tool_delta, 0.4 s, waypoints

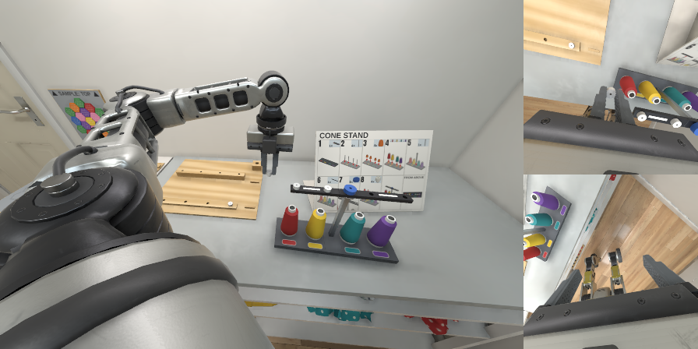R 352 160 15, 0 100 0, 65 0 -76, 110. L 22 292 398, 0 100 0, 99 0 -12, 16. Base. Head 49 38. Camera 524, 0 62 79, 100 0 0

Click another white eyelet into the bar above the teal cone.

R500500500500500500500 L478633441499500502484 B500500500
